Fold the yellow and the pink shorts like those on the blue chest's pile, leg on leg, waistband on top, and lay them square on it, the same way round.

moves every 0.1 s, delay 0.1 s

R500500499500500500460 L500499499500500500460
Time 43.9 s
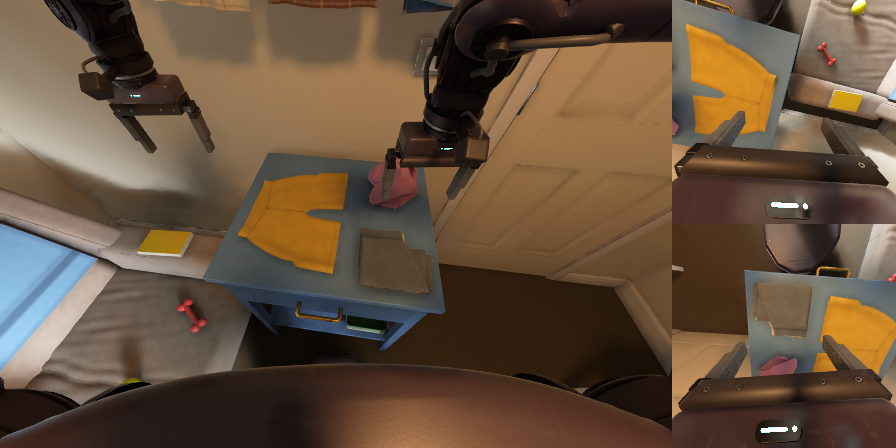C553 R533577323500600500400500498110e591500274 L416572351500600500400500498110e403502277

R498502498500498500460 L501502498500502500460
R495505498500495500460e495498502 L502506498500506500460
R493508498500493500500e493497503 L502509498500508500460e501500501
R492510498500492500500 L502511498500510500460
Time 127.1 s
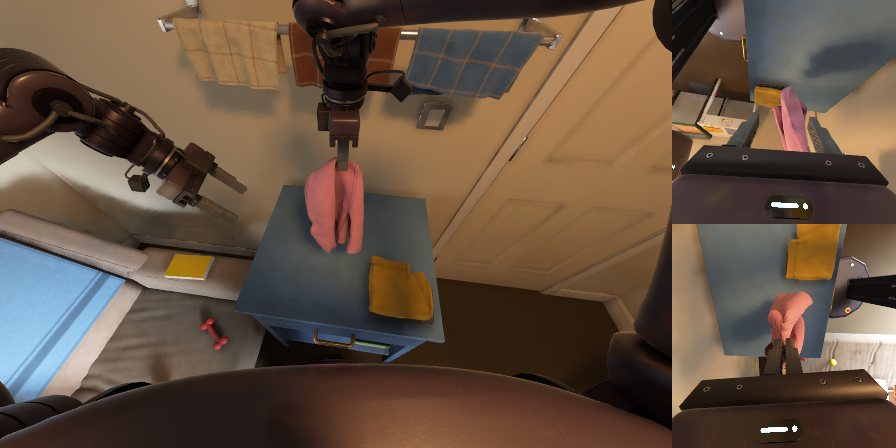C553 R499578345500600501498501400005e554500290 L447590334566575501499500600070e371545263

L513489512500499491500
L513488512500499491500
L513488512501500492500
L512489512501500492500
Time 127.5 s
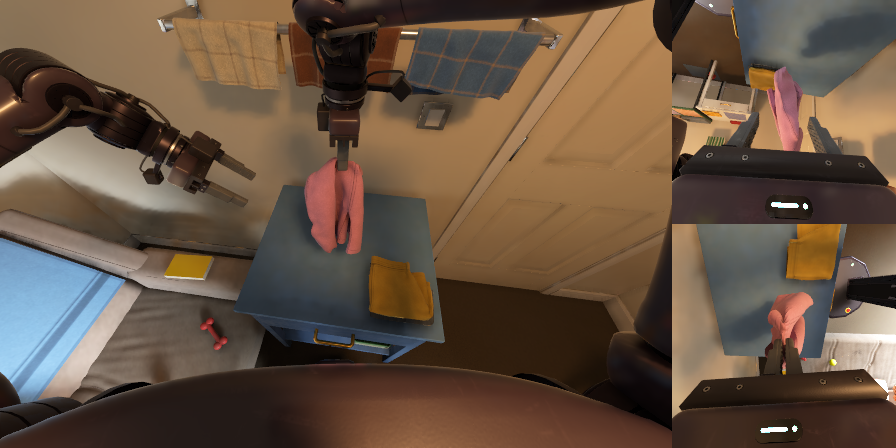C553 R499578345500600501498501400005e554500290 L451586339574567501498500600070e372546266

L512489511500500492500
L511490510500500493500
L510491509501500493500
L509492507501500494500
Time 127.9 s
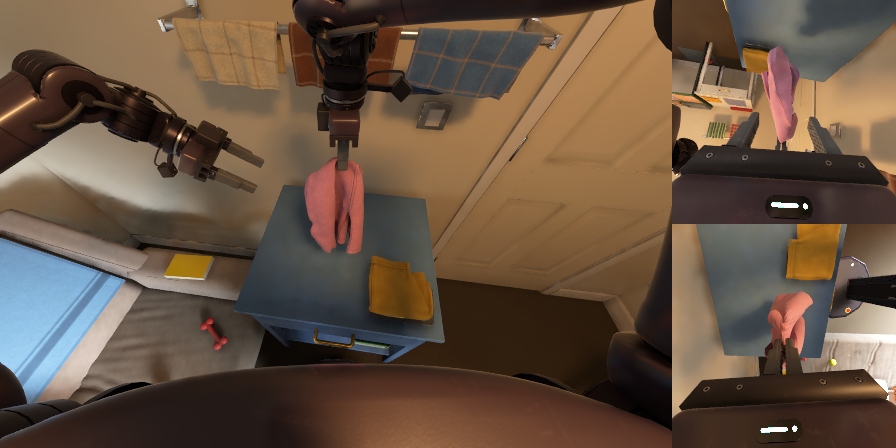C553 R499578345500600501498501400005e554500290 L456581345582557501498500600070e374547269

L507493506500500496500
L505495503500500497500
hold
hold
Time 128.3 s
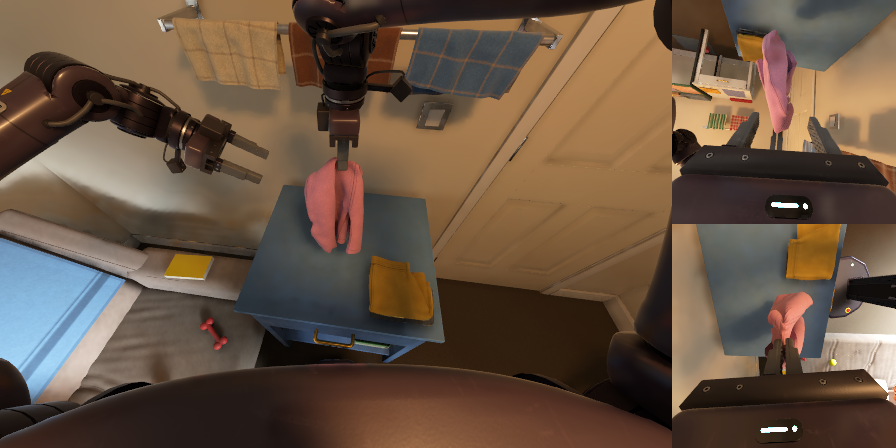C553 R499578345500600501498501400005e554500290 L458579347585553501499500600070e374548271

hold
hold
hold
R502499499500497500500
R502499499500494500500
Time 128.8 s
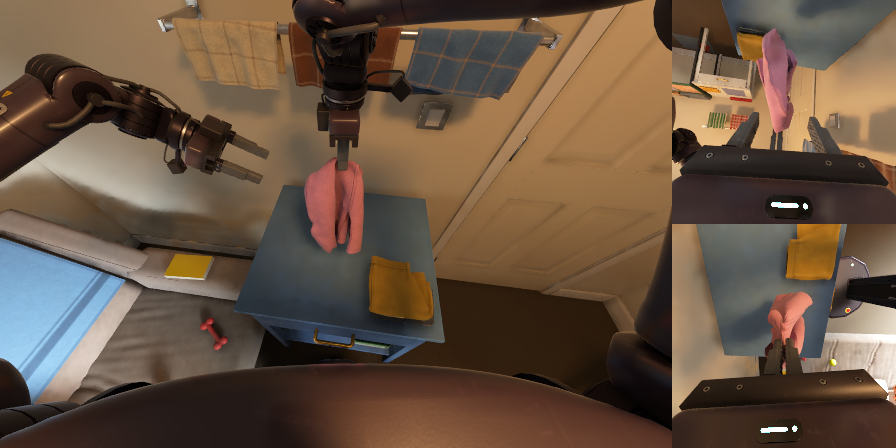C553 R499578345500600500500500400005e554500290 L458579347585553501498500600070e374548271

R501499499500492500500
R501499498500491500500
R501499498500491500500
R501500498500490500500
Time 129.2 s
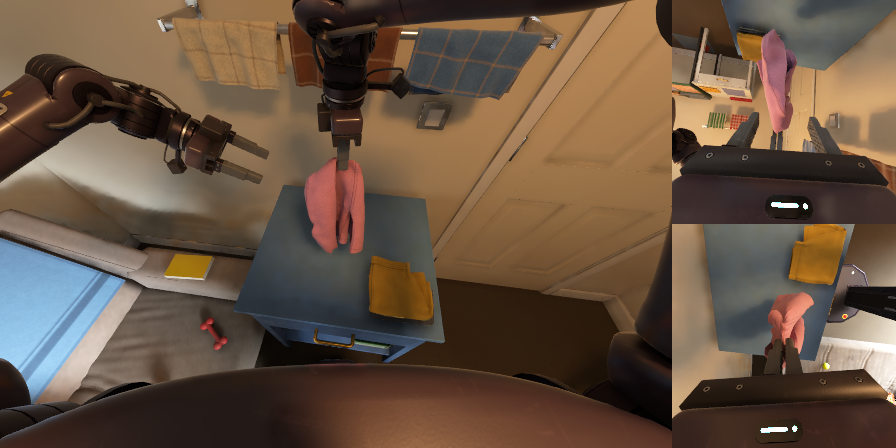C553 R499578345500600500511500401005e554499290 L458579347585553501499500600070e374548271

R501500499500489500500
R502499499500488500500
R502499498500488500500
R501499498500487500500
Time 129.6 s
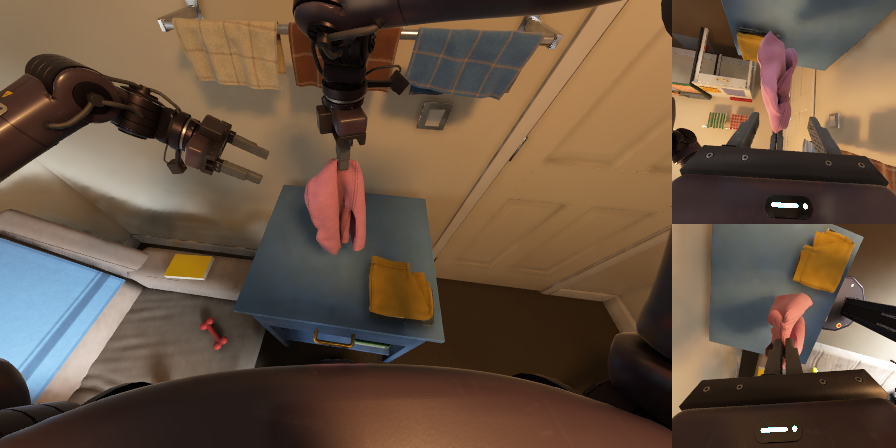C553 R499578345500600500528500404005e553498289 L458579347585553501498500600070e374548271

R501499498500487500500
R501499499500486500500
R502499499500486501500
R502499498500486501500
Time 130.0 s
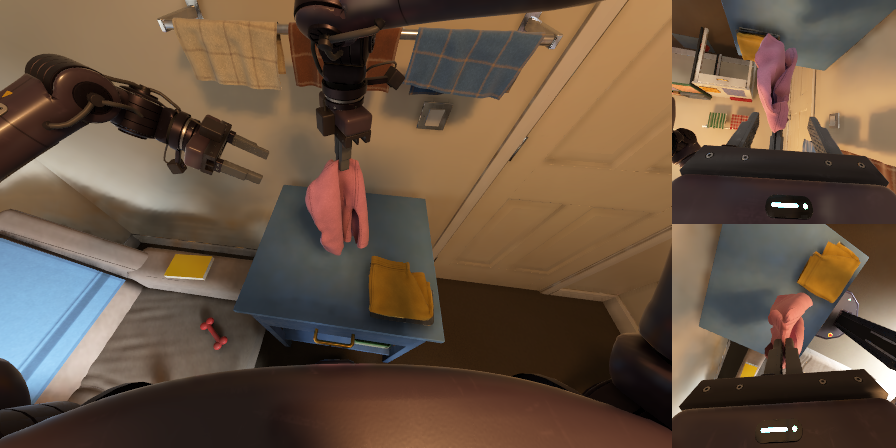C553 R499578345500600500547500412005e553497288 L458579347585553501498500600070e374548271

R501499498500485500500e494497496
R501499498501485500500
R501499498501485500500
R501499499500485500500
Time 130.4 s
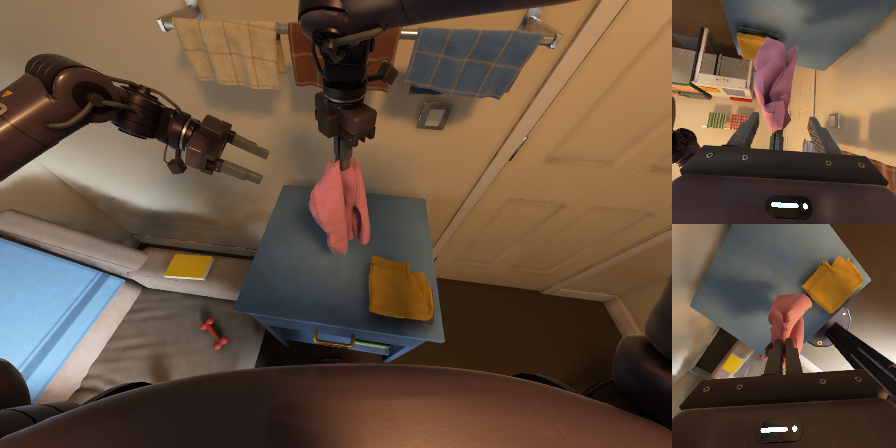C553 R499578345500600501566501425004e552496286 L458579347585553501499500600070e374548271

R502499499500485500500
R502499499500485500500
R502499498500485500500
R501500498500485500500
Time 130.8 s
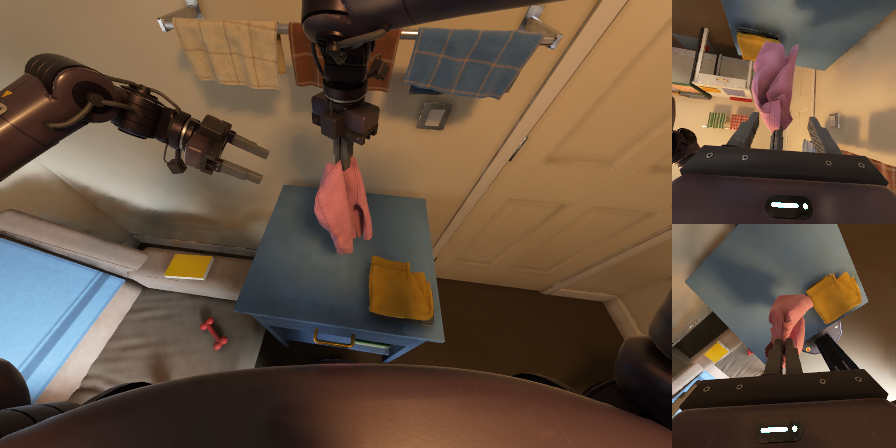C553 R499577345500600500583500444004e551494284 L458579347585553501498500600070e374548271

R501500498500485500500
R501499499500485500500
R501499499500486500500
R501499499500486500500
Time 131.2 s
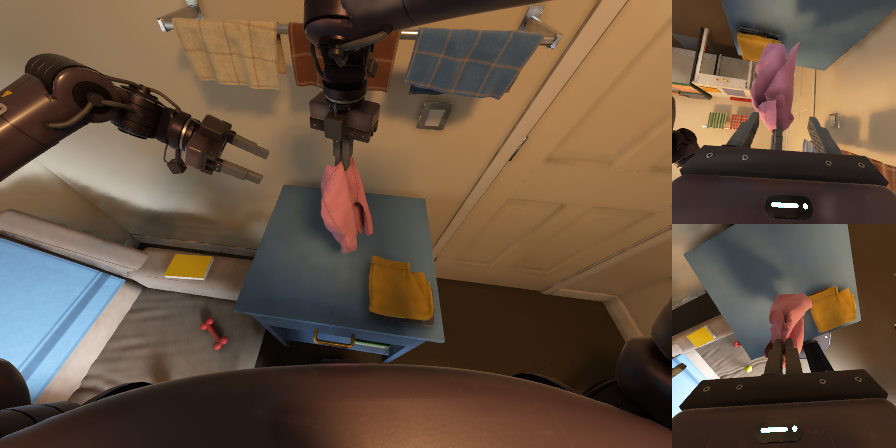C553 R499578345500600500592500462004e550494283 L458579347585553501499500600070e374548271

R501499498500486500500
R502499498500487500500
R502499498500488500500e499502503
R501499499500488501500
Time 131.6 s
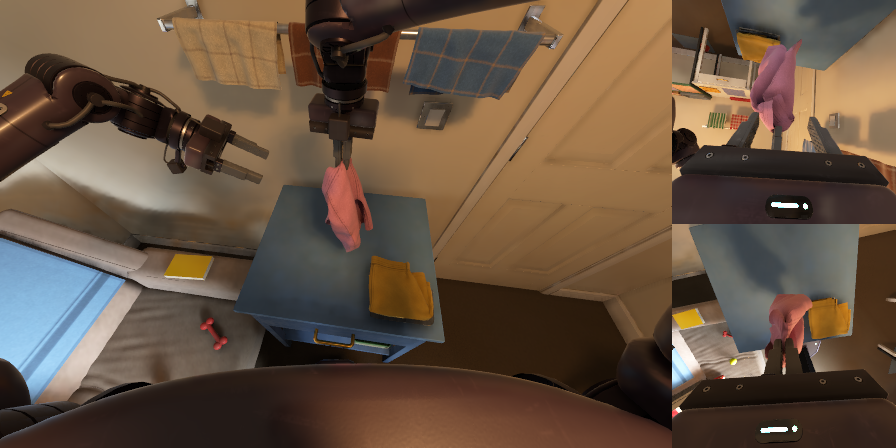C553 R499578345501600500598499482004e550493283 L458579347585553501498500600070e374548271

R501499499500489500500
R502499499500489500500
R501499498500490500500e498503503
R501499498500491500500
